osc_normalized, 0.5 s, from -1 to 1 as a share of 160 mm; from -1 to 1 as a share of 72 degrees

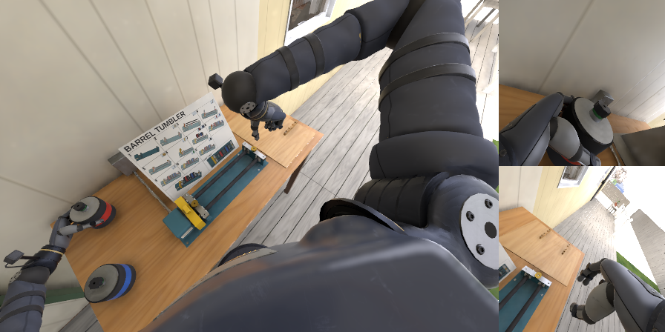R 429 -225 1163, -1 0 -100, 38 -92 0, 42, tips 15 18 124, 23 75 125, 6 75 125, -10 40 66, -22 39 60. L 536 431 924, 39 -88 -28, -91 -41 0, 96, tips 14 11 123, 20 -102 125, 3 -99 126, -13 -100 122, -28 -96 106. Base. Camera 115 -28 1554, 47 -23 -85, -43 -90 0

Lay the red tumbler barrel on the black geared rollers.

[0.000, 0.000, 0.000, 0.000, 0.000, 0.000, 0.13, 0.000, 0.000, 0.000, 0.000, 0.000, 0.000, 0.000, 0.000, 0.000, 0.000, 0.000, 0.000, 0.000, 0.000, 0.000, -0.275, -0.411, 0.296, 0.194, 0.051, -0.417, -0.71, 0.000, 0.000, 0.000, 0.000, 0.000, 0.000, 0.000, 0.000, 0.000, 0.000, 0.000, 0.000, 0.000, 0.000, 0.000, 0.000, 0.000, 0.000]
